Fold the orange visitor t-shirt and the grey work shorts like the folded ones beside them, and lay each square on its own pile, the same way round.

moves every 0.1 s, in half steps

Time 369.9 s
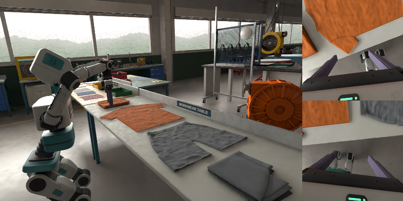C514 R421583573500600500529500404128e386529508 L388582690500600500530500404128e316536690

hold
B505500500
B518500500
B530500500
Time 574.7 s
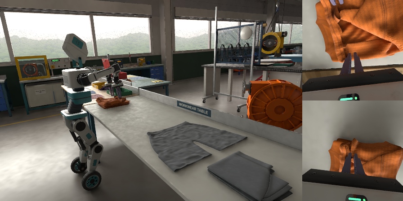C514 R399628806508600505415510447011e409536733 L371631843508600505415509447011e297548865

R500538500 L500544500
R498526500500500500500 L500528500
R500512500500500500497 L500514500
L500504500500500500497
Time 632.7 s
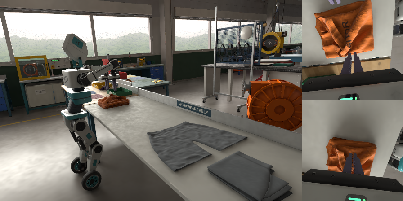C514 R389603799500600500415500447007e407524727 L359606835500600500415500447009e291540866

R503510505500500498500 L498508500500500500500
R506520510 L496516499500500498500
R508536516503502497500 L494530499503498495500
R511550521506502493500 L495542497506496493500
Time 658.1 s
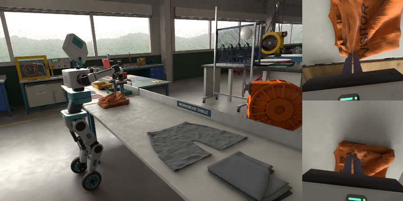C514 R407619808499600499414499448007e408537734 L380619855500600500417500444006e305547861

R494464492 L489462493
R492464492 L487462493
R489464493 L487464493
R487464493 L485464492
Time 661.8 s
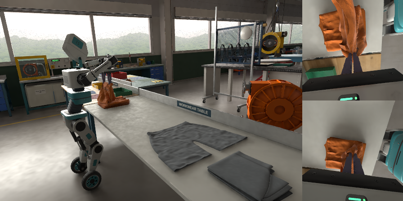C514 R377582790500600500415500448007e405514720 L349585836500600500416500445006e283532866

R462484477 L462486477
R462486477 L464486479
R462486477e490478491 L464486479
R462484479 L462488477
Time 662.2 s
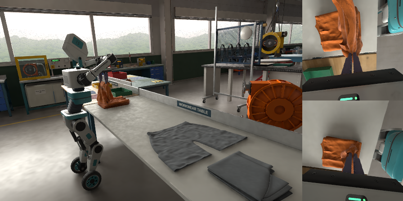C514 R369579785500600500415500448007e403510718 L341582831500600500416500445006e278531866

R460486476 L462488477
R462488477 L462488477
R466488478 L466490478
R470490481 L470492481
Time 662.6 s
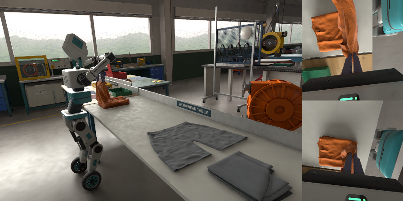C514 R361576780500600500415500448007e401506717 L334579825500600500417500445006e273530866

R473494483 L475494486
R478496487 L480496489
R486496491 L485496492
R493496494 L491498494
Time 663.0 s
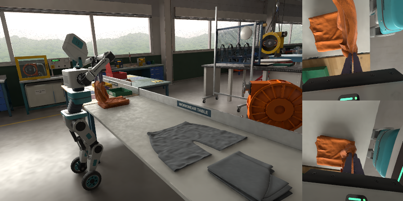C514 R357575777500600500415500448007e400505716 L330578823500600500417500445006e271529866

R497498497 L497500497
hold
hold
hold
hold
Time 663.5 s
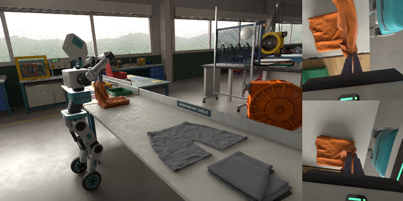C514 R356575777500600500415500448007e400505716 L330578823500600500416500445006e271529866

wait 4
R502502500 L501500502
R503504503 L503502503
R507506504 L505506503
R511508505 L509508506e500496498
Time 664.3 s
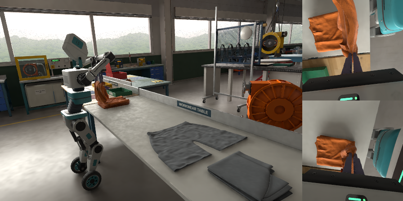C514 R358576778500600500415500448007e400505716 L331579823500600500416500445006e271530866

R515512508 L512510509
R517514508 L514512509
R520516511 L518516510
R522520511 L522520513
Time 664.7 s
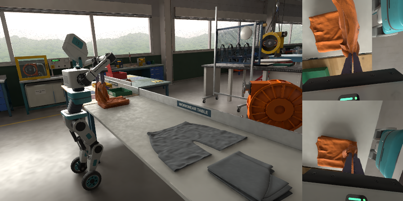C514 R361579780500600500415500448007e402507717 L334582826499600500416499445006e273530866

R525524514 L523522516
R529526515 L525524516
R531526517e507510504 L528526519
R531530517 L530528519
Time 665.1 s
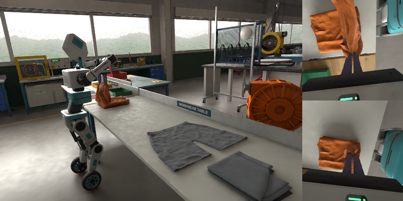C514 R368585784500600500415499448007e404511718 L340588829499600500417499445006e276533867

R533530518500502498500 L530530519
R533530518 L528530519
R533530518 L529530517
R531532517 L528530519
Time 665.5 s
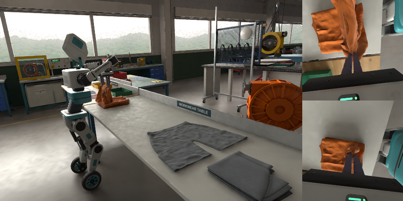C514 R375592788500600500414500448007e406515720 L347595833499600500416499445006e280536867

R531532517 L530530519
R533532518 L529530517
R533532518 L528530519
R531534517 L528530519
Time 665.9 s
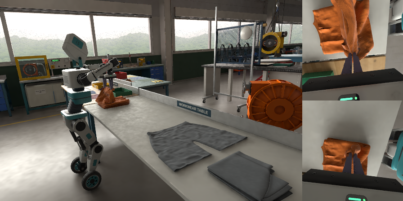C514 R382599792500600500414500448007e408520722 L353601837499600500416499445006e284539867

R531534517 L529530517
R531532517 L527532517e515504497
R531532517 L526532519e515506497
R531534517 L528530519
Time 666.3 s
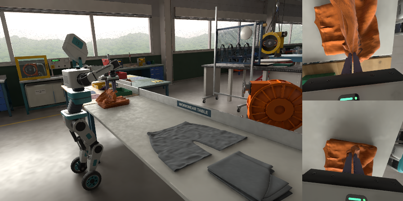C514 R388607796500600500414500448007e409525725 L359608841499600500416499445006e288541867

R529534517 L528532519
R529534517 L527532517
R531534516 L527532517
R531532516 L526532519
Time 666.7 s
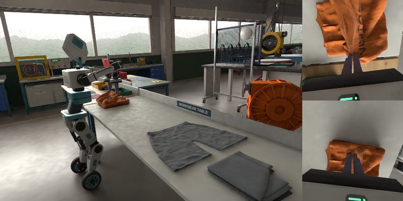C514 R395614800500600500414500448007e410530728 L365616845499600500416499445006e293544866

R531534517 L526532519
R529534517 L526532519
R529534517 L527532517
R529534517e497516514 L527532517
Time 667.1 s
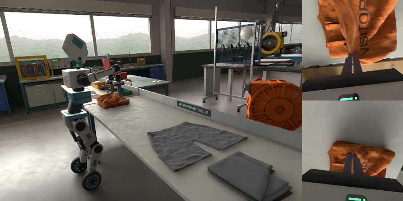C514 R401622804500600500414500448007e410536731 L371623849499600500416499445006e298548865

R529532515 L525530516
R527532515 L523528516
R523528514 L519526515
R520524513 L517522514
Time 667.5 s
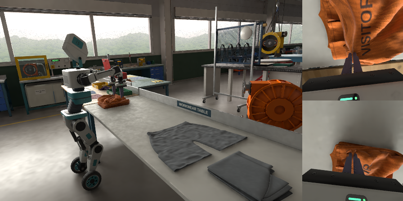C514 R406628807500600500414500448007e409540734 L376629852499600500416499445006e302552863

R518520510 L516520512
R517518508 L514518509
R515514506 L511514507
R511512505 L509510506
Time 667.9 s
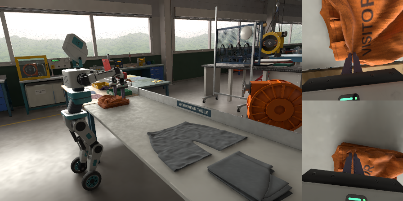C514 R410632808500600500414500448007e408544736 L379632853499600500416499445006e305554862

R507508504 L505506505
L503504505
R502500500
R502500500500500500500
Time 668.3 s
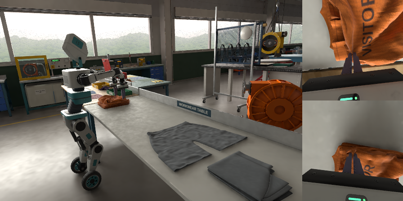C514 R410633809500600500414500448007e408545737 L379633854500600500416500445006e306554861

hold
hold
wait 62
R500498498 L500498500
R500494498 L498494500
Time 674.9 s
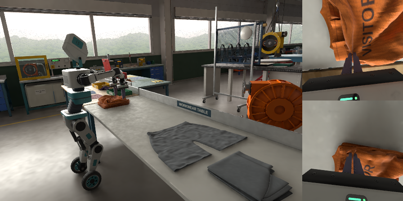C514 R410633809500600500414500448007e408545737 L380633854500600500416500445006e306554861

R500486498 L499488498498500500500
R499480498500498500500e502494499 L497482497e493486504
R499476496e502484492 L495476497499498498500e491482504
R497472493500498500500 L495472495499498498500
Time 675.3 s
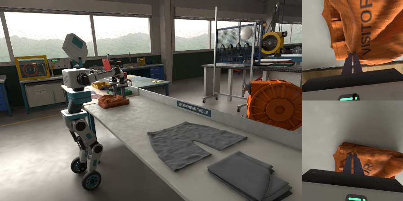C514 R410629809500600500415500448007e409542736 L379629853501600499417500445006e304552862

R496464493500498500500 L492466492497500497500
R496458493500498500500 L490462489494500499500
R492456490500496500500 L490458489494498499500
R492456490 L491458488497498497500
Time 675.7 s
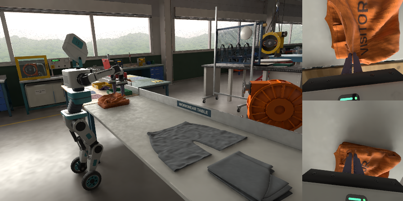C514 R409620807500600501416500446007e409537733 L377622851503600495417499444006e301549863

R490456489498496500500 L487458487497500497500
R490456489 L487458485495500497500
R488458489500498500500 L487460485494500499500
R489460487500498500500 L487462485494500499500
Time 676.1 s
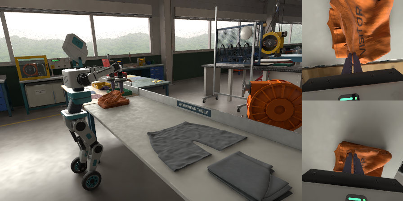C514 R406611805500600501417500444007e409532730 L375613848505600492417500444006e297546865

R489460487 L488462483495500497500e483480504
R487462487 L486464482497500497500
R483462484 L484466482496500499500
R481462483 L482466479494500499500
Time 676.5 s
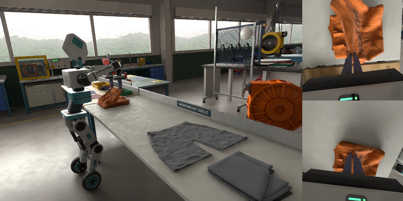C514 R403602802500600501417501444007e409527727 L372605844507599489417500444006e293543866

R481462483 L480464479
R480464481 L480464479497500497500
R478464480 L481466477495500497500
R476464480 L479468477494500499500
